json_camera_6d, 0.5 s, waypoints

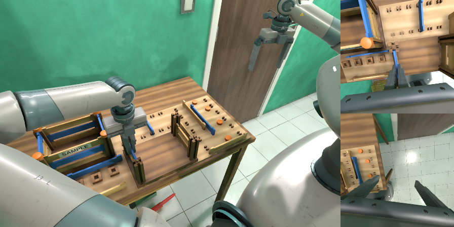R 433 -216 900, -1 74 68, 98 -12 15, 128. L -142 130 712, -1 73 68, 89 -30 34, 6. Camera 713, 1 -73 -68
{"right": {"position": [0.433, -0.216, 0.900], "rotation": [-0.191, -0.666, 0.721, 0.982, -0.122, 0.147], "gripper": 0.128}, "left": {"position": [-0.142, 0.130, 0.712], "rotation": [-0.457, -0.607, 0.650, 0.889, -0.304, 0.342], "gripper": 0.006}}

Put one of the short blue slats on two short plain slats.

{"right": {"position": [0.433, -0.216, 0.900], "rotation": [-0.191, -0.667, 0.721, 0.982, -0.123, 0.146], "gripper": 0.128}, "left": {"position": [-0.142, 0.128, 0.710], "rotation": [-0.465, -0.604, 0.647, 0.885, -0.308, 0.348], "gripper": 0.028}}
